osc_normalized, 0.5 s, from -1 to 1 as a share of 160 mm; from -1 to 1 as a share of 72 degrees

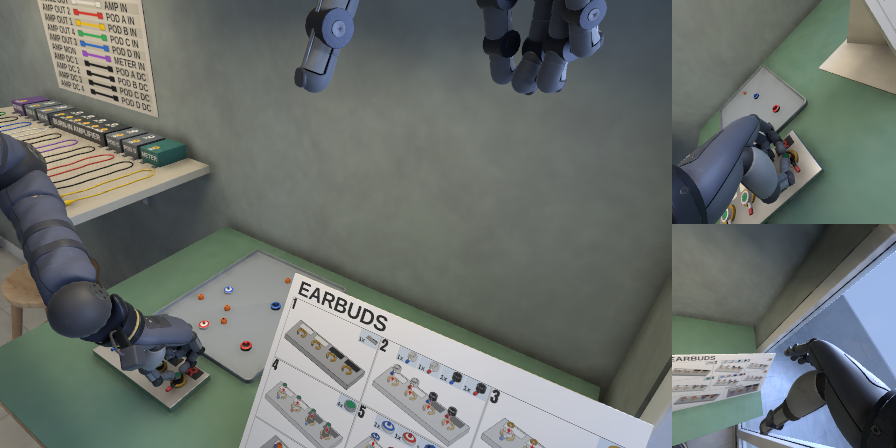R 480 -100 582, 0 0 -100, 100 0 0, 96, tips 15 -12 123, 21 106 124, 4 106 125, -13 107 122, -28 104 102. L 320 254 27, 0 0 -100, -90 -43 0, 1, tips 17 -34 106, 19 -56 108, 6 -43 68, -10 -41 61, -22 -40 55. Base. Camera 350 -301 618, 34 80 -49, 93 -37 6

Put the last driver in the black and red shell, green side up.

[0.000, 0.000, 0.000, 0.000, 0.000, 0.000, -1.00, 0.000, 0.000, 0.000, 0.000, 0.000, 0.000, 0.000, 0.000, 0.000, 0.000, 0.000, 0.000, 0.000, 0.000, 0.000, 0.001, 0.001, -0.027, 0.000, 0.000, 0.000, 0.99, 0.000, 0.000, 0.000, 0.000, 0.000, 0.000, 0.000, 0.000, 0.000, 0.000, 0.000, 0.000, 0.000, 0.000, 0.000, 0.000, 0.000, 0.000]
